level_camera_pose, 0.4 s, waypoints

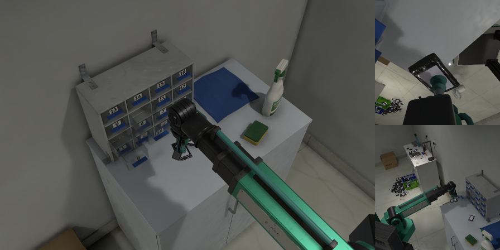R -17 982 667, 0 100 0, 100 0 7, 0. Camera 1187, 0 79 62, 100 0 0
R496746417500600500600500507000

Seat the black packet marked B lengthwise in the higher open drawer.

R481735432500600500598500522000
